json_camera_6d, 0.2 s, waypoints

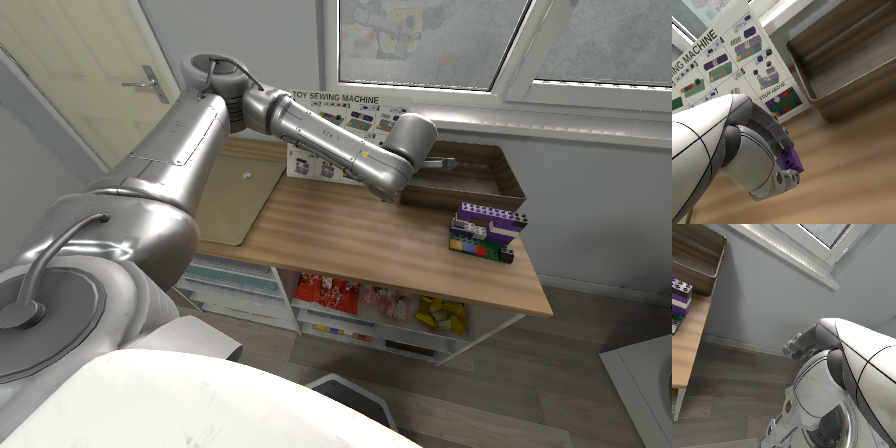R 595 112 282, 1 67 74, 63 -58 52, 104, tips 9 -10 133, 25 112 135, 7 113 135, -11 113 131. L 146 -84 615, 0 67 74, -4 74 -67, 25, tips 15 -31 134, 26 -73 135, 8 -72 135, -11 -46 60. Base. Head 24 48. Camera 533, 0 -67 -74
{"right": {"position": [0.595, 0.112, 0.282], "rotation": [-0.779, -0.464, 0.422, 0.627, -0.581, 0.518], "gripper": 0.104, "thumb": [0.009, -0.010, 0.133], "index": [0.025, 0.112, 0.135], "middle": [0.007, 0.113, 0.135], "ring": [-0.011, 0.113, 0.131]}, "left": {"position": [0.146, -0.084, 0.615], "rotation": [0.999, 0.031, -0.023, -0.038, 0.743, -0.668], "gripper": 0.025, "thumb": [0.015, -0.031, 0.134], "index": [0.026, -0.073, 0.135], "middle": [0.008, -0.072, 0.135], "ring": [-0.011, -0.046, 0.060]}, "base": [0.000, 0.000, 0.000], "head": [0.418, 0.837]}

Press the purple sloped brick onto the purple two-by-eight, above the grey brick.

{"right": {"position": [0.594, 0.111, 0.282], "rotation": [-0.779, -0.464, 0.422, 0.627, -0.582, 0.518], "gripper": 0.104, "thumb": [0.009, -0.010, 0.133], "index": [0.025, 0.112, 0.135], "middle": [0.007, 0.113, 0.135], "ring": [-0.011, 0.113, 0.131]}, "left": {"position": [0.201, -0.083, 0.606], "rotation": [0.990, 0.103, -0.098, -0.142, 0.736, -0.662], "gripper": 0.011, "thumb": [0.017, -0.063, 0.121], "index": [0.023, -0.057, 0.130], "middle": [0.006, -0.055, 0.129], "ring": [-0.011, -0.045, 0.062]}, "base": [0.001, 0.000, 0.000], "head": [0.418, 0.837]}
